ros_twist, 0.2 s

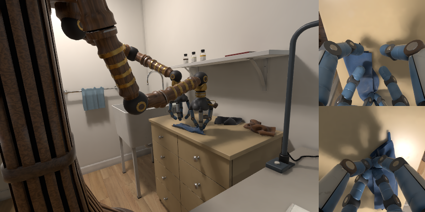R 665 -91 182, 2 3 -100, -71 71 1, 3, tips 0 -11 181, 14 1 181, 0 12 181, -10 -1 181. L 656 97 205, 4 -6 -100, 71 70 -2, 50, tips 0 35 179, 35 0 179, 0 -35 179, -35 0 179. Base. Camera 0 -781 494, 48 86 -18, 86 -50 -7

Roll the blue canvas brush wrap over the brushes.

right_twist: {linear: {x: 0.014, y: -0.001, z: -0.015}, angular: {x: -0.03, y: 0.06, z: 0.00}}
right_gripper: {position: 0.000}
right_thumb: {thumb_x: 0.000, thumb_y: 0.000, thumb_z: 0.000}
right_index: {index_x: 0.000, index_y: 0.000, index_z: 0.000}
right_middle: {middle_x: 0.000, middle_y: 0.000, middle_z: 0.000}
right_ring: {ring_x: 0.000, ring_y: 0.000, ring_z: 0.000}
left_twist: {linear: {x: 0.018, y: 0.007, z: 0.004}, angular: {x: 0.00, y: 0.00, z: 0.00}}
left_gripper: {position: 0.049}
left_thumb: {thumb_x: 0.000, thumb_y: 0.000, thumb_z: 0.000}
left_index: {index_x: 0.000, index_y: 0.000, index_z: 0.000}
left_middle: {middle_x: 0.000, middle_y: 0.000, middle_z: 0.000}
left_ring: {ring_x: 0.000, ring_y: 0.000, ring_z: 0.000}
cmd_vel: {linear: {x: 0.000, y: 0.000}, angular: {z: 0.00}}
